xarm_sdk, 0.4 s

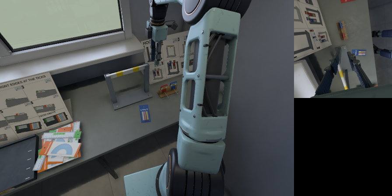R 594 -93 291, 0 1 -100, -99 -16 0, 34. Base. Camera -7 115 732, 61 -17 -77, -26 -96 0
arm.set_servo_cartesian([594.4, -93.2, 290.5, 180.0, 0.5, -81.0])
arm.set_gripper_position(212)
base.move(0.0, 0.0, 0.0)

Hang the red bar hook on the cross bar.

arm.set_servo_cartesian([587.8, -142.7, 209.8, 180.0, 0.5, -80.5])
base.move(-0.1, -0.1, 0.0)
